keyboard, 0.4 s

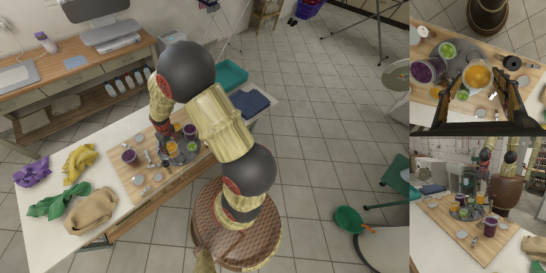R -194 813 428, 0 100 0, -51 0 -86, 76. Camera 1003, 0 85 52, 100 0 0

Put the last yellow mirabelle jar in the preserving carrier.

> d26 f44 s2 x10
